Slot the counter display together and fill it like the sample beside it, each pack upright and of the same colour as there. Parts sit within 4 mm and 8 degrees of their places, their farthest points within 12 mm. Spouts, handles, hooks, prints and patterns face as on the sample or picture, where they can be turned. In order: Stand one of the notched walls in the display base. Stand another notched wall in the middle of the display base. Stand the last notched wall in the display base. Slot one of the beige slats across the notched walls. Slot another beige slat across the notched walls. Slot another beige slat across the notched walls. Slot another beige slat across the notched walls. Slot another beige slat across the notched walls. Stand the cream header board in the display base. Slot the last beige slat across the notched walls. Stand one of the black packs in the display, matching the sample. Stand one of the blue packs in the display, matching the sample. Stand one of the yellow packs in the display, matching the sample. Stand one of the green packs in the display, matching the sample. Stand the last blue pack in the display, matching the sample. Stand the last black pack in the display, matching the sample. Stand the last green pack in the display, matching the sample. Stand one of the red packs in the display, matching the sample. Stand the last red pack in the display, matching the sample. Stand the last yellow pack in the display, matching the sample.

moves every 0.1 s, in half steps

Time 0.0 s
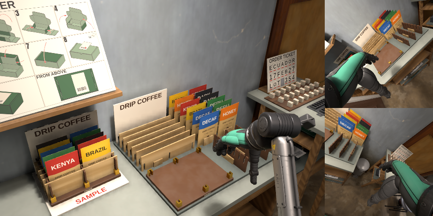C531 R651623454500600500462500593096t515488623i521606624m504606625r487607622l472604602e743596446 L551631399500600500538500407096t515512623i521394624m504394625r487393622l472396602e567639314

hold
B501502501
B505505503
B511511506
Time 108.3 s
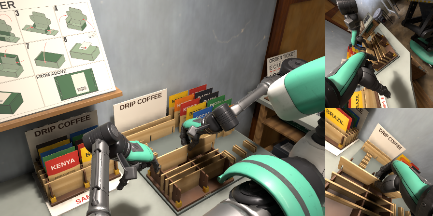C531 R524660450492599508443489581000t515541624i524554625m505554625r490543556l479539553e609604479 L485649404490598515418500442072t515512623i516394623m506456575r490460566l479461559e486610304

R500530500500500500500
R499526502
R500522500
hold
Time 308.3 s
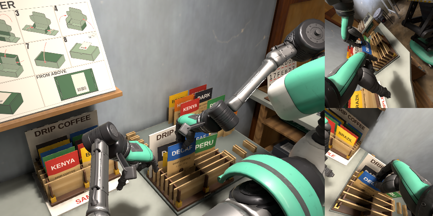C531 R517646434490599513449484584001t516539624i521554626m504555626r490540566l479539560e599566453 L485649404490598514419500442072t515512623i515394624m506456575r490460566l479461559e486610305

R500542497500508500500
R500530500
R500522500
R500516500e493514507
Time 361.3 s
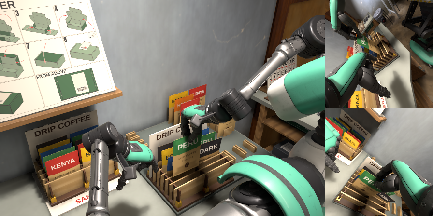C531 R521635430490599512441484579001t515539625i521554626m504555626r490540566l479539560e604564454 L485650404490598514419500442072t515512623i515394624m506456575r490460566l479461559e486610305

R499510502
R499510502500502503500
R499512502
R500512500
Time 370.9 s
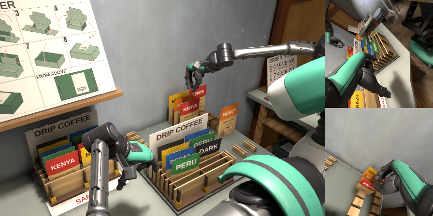C531 R529636513490599513443484580008t515534624i521557625m504557626r490540566l479539560e633582477 L485649404490598514419500442072t515512623i515394624m506456575r490460566l479461559e486610304

R509556576500498500500e498530513
R506576549500498500500e497536515
R504574522e495528511
R503560507
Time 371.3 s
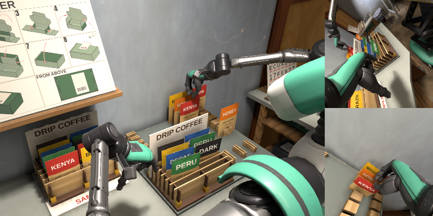C531 R530650522490599512442484580008t515534624i521557625m504557626r490540566l479539560e632588480 L485650404490598514419500442072t515512623i515394624m506456575r490460566l479461559e486610304

R498530499
hold
R500500497
hold
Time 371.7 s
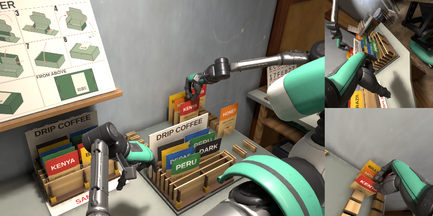C531 R530653522490599513442484580008t515534624i521557625m504557626r490540566l479539560e632589480 L485649404490598514419500442072t515512623i515394624m506456575r490460566l479461559e486611305

hold
hold
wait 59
R500512500t500499500i503503500m502504500
R500524500
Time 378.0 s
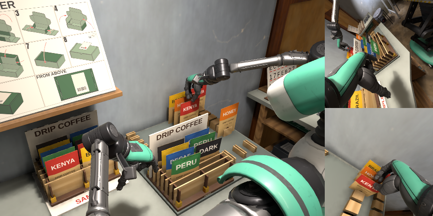C531 R530653522490599513442484580008t515534624i521557625m505557626r490540566l479539560e631590480 L485649404490598514419500442072t515512623i515394624m506456575r490460566l479461559e486611305

R502530501
R500526500
R501518498
hold
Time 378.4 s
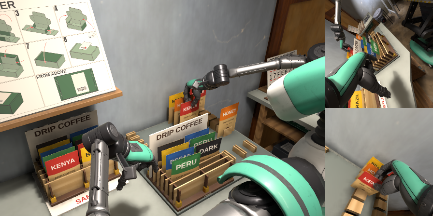C531 R530659522490599513442484580012t515533624i524560625m506561626r490540566l479539560e631592481 L485650404490598514419500442072t515512623i515394624m506456575r490460566l479461559e486611305

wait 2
Rt500502500i499500500m499499500
Rt500503500i499498500m499497500
Ri499498500
Rt500504500i499498500m499497500
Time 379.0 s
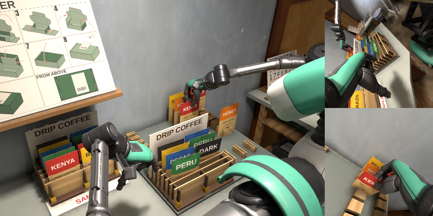C531 R530659522490599513442484580007t515536624i523558626m505558626r490540566l479539560e631592481 L485650404490598514419500442072t515512623i515394624m506456575r490460566l479461559e486611305

Rt500504500i499498500m499497500
Ri499498500m499497500
Ri499498500
Ri499498500
Ri499498500
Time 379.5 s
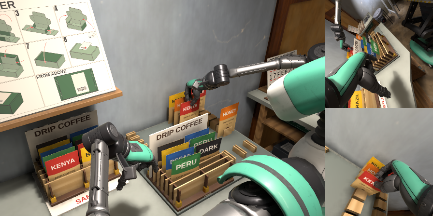C531 R530659522490599513442484580002t515539625i521556626m504555626r490540566l479539560e631592481 L485650404490598514419500442072t515512623i515394624m506456575r490460566l479461559e486611305

hold
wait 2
R500496500
R500492500
R500482500
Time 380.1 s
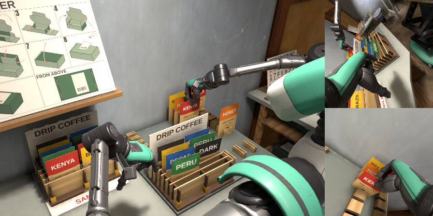C531 R530658522490599513442484580001t515539625i521555626m504555626r490540566l479539560e631592481 L485650404490598514419500442072t515512623i515394624m506456575r490460566l479461559e486611305

R500474500
R500460500
R501448498
R501434498
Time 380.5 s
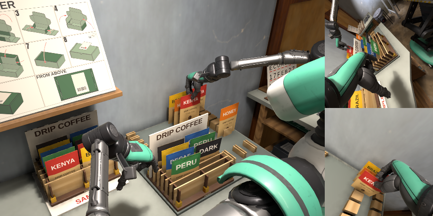C531 R530649522490599513442484580001t515539625i521555626m504555626r490540566l479539560e632589480 L485650404490598514419500442072t515512623i515394624m506456575r490460566l479461559e486611305

R501426496
R501418491
R503416485e508466486
R506416475e512464484
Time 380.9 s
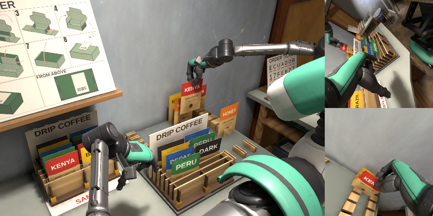C531 R531633520490599513442483580001t515539625i521555626m504555626r490540566l479539560e634584478 L485649404490598514419500442072t515512623i515394624m506456575r490460566l479461559e486610305

R507420463e515466483
R510428448e517468483
R513434435
R516440423
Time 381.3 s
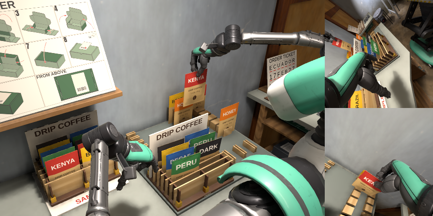C531 R532620511490599513442483580001t515539625i521555626m504555626r490540566l479539560e637577474 L485650404490598514419500442072t515512623i515394624m506456575r490460566l479461559e486610305

R518446414
R519450405500498500500
R522454402
R521454399e517466473
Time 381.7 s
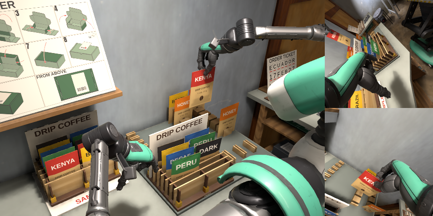C531 R537608490489598514442482579001t515539625i521555626m504555626r490540566l479539560e642571470 L485650404490598514419500442072t515512623i515394624m506456575r490460566l479461559e486610305

R521456399
R520458398
R521460399e499484487
R520468404e494490491
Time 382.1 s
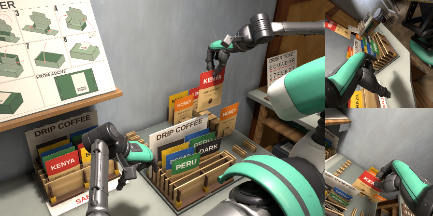C531 R542599470489598514442482579001t515539625i521555626m504555626r490540566l479539560e644565465 L485649403490598514419500442072t515512623i515394624m506456575r490460566l479461559e486610305

R520478408e487496498
R517494416498498496500e485494497
R514510426
R511534441
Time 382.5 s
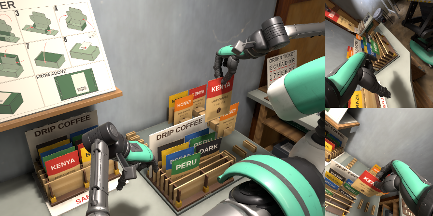C531 R545600453491599514441483579001t515539625i521555626m504555626r490540566l479539560e642564464 L485649404490598514419500442072t515512623i515394624m506456575r490460566l479461559e486610305

R509554457
R506572472
R503586482
R501590491e486512512
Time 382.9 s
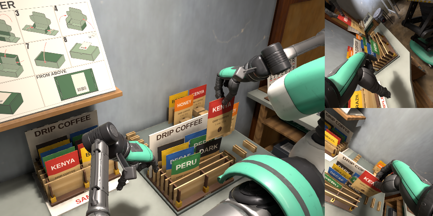C531 R546612448491599514441484579001t515539625i521555626m504555626r490540566l479539560e640565466 L485649404490598514419500442072t515512623i515394624m506456575r490460566l479461559e486610305

R501588496499500502500e485512511
R500578497e482512511
R500568500e482514511
R500550500
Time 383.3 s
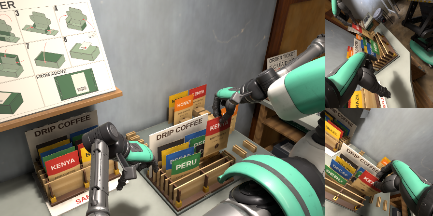C531 R546629447490599513441484579001t515539625i521555626m504555626r490540566l479539560e636567468 L485649404490598514419500442072t515512623i515394624m506456575r490460566l479461559e486610304

R500534500
R500520500
R500512500
hold
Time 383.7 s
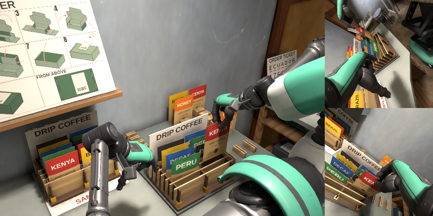C531 R546634447490599513441484579001t515539625i521555626m504555626r490540566l479539560e634569469 L485649404490598514419500442072t515512623i515394624m506456575r490460566l479461559e486610305

hold
hold
hold
hold
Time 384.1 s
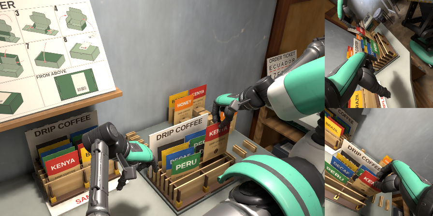C531 R546634447490599513441484579001t515539625i521555626m504555626r490540566l479539560e634569469 L485650404490598514419500442072t515512623i515394624m506456575r490460566l479461559e486610305

hold
hold
hold
hold
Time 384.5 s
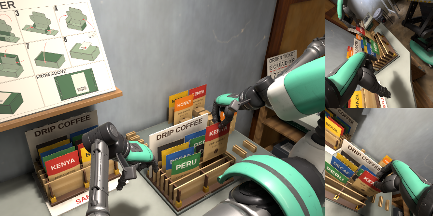C531 R546634447490599513441484579001t515539625i521555626m504555626r490540566l479539560e634569469 L485650404490598514419500442072t515512623i515394624m506456575r490460566l479461559e486610305

hold
hold
hold
hold
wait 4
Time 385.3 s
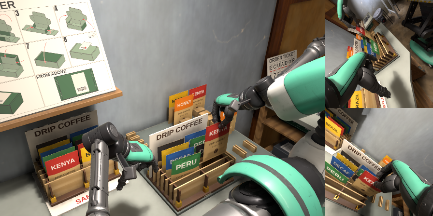C531 R546634447490599513441484579001t515539625i521555626m504555626r490540566l479539560e634569469 L485649404490598514419500442072t515512623i515394624m506456575r490460566l479461559e486610305

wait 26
R500500500
R498502499
hold
R497504498
R494504498
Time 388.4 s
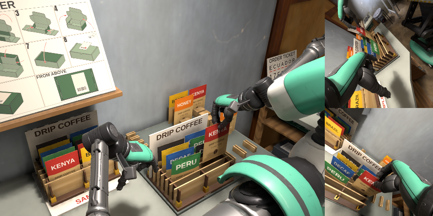C531 R546635447490599513441484579001t515539625i521555626m504555626r490540566l479539560e634569469 L485649404490598514419500442072t515512623i515394624m506456575r490460566l479461559e486610305

R492506497499502502500
R494508498
R495508496
R495508496499500502500
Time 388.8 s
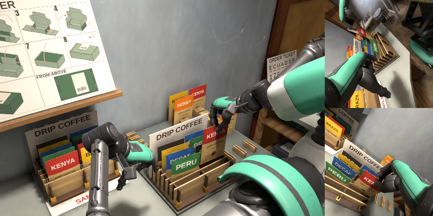C531 R544637446490599512442484580001t515539625i521555626m504555626r490540566l479539560e631569469 L485650404490598514419500442072t515512623i515394624m506456575r490460566l479461559e486610305

R495508496
R498508499
R498508499
R500508500
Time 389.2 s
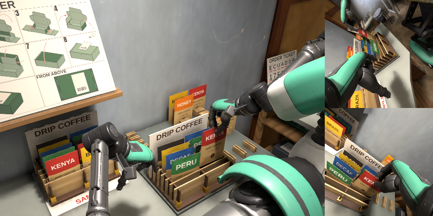C531 R544638446489599512442484580001t515539625i521555626m504555626r490540566l479539560e630570469 L485650404490598514419500442072t515512623i515394624m506456575r490460566l479461559e486610305

R500506500
R500504500
hold
hold
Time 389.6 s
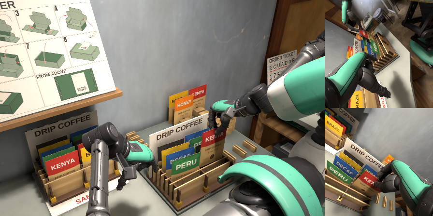C531 R544640446489599512442484580001t515539625i521555626m504555626r490540566l479539560e629570469 L485649404490598514419500442072t515512623i515394624m506456575r490460566l479461559e486610305

hold
hold
hold
hold
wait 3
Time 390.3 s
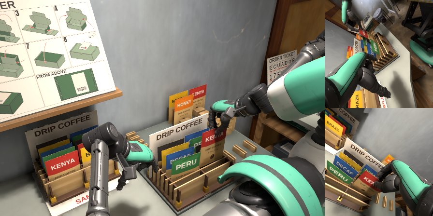C531 R544640446489599512442484580001t515539625i521555626m504555626r490540566l479539560e629570469 L485650404490598514419500442072t515512623i515394624m506456575r490460566l479461559e486610305

hold
hold
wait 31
R501516498500504500500
R501534496500508500500
